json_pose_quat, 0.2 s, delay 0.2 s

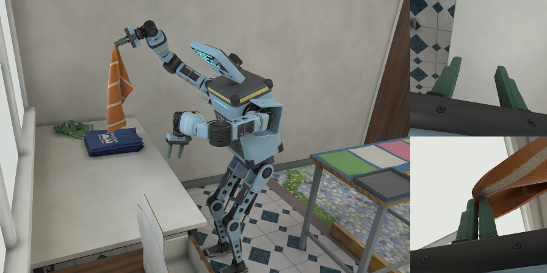R 613 -411 1467, 88 -21 -42, -41 11 -91, 4. L 444 80 971, 18 -1 -98, 98 1 18, 49. Base. Camera 998 1516 1769, -41 -82 -40, -90 43 6
{"right": {"position": [0.613, -0.411, 1.467], "rotation": [0.334, -0.521, 0.664, -0.420], "gripper": 0.004}, "left": {"position": [0.444, 0.080, 0.971], "rotation": [0.067, 0.703, 0.706, 0.057], "gripper": 0.049}, "base": [0.000, 0.000, 0.000]}

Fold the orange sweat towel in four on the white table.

{"right": {"position": [0.612, -0.413, 1.467], "rotation": [0.335, -0.520, 0.663, -0.420], "gripper": 0.000}, "left": {"position": [0.444, 0.079, 0.971], "rotation": [0.067, 0.703, 0.706, 0.058]}, "base": [0.000, -0.001, 0.000]}
